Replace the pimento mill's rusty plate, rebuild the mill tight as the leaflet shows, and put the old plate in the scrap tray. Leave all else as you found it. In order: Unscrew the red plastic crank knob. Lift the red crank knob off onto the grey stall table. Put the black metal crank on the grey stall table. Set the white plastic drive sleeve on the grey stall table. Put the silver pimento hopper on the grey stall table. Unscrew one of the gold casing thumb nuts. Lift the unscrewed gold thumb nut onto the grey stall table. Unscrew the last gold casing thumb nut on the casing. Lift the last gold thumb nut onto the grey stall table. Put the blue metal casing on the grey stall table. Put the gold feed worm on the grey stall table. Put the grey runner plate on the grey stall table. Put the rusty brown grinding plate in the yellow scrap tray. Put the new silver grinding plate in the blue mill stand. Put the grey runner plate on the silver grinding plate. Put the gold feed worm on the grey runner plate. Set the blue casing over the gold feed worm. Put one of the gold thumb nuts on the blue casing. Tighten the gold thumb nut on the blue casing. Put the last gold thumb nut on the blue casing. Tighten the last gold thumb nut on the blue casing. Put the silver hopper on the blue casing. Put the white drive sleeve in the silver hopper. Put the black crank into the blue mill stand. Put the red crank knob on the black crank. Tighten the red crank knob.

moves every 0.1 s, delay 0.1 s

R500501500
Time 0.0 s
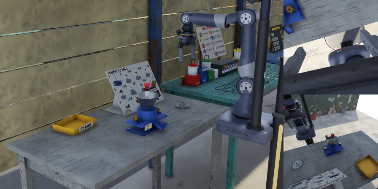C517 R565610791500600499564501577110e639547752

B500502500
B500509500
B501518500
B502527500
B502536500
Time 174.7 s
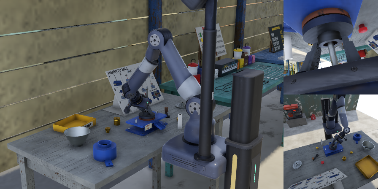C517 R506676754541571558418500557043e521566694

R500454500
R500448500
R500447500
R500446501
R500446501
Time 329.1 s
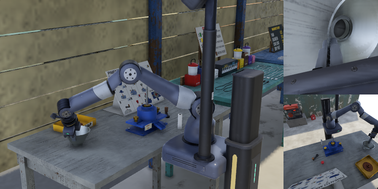C517 R415686681504587548507452587003e487596658

R527465517
R533466520
R535467523
R535469523
R536469523
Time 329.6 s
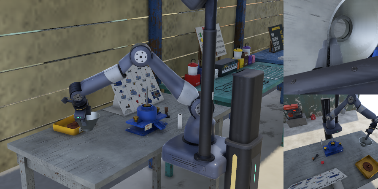C517 R430669691504588548507452587003e501576663

R535469522
R535469523
R535469523
R536469523
R536469523
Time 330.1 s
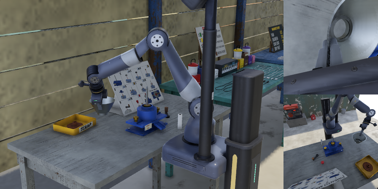C517 R449652703504588548507452587003e520561668

R535470523
R535471523
R536471523
R538471524
R538473524
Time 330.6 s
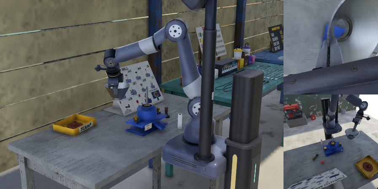C517 R468636716504588548508452587003e541551670

R538474525501500499500
R538477525
R540479526
R542483527
R541489527
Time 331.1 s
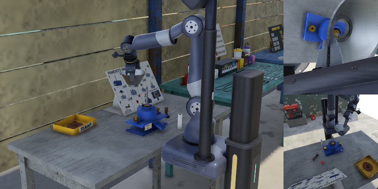C517 R489622730504587548507452587003e560547668

R534501522
R527513517
R514527509
R504538503
R500545500
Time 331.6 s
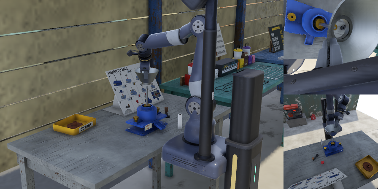C517 R505626740504587549507451587003e567547665

R500546499
R500543499
R500538499
R500529499
R500518499
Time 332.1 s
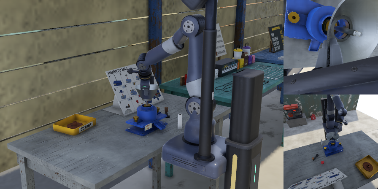C517 R505649740505587549507451587003e557548672

R500509500
R501503500
R501501500500500500500
hold
hold
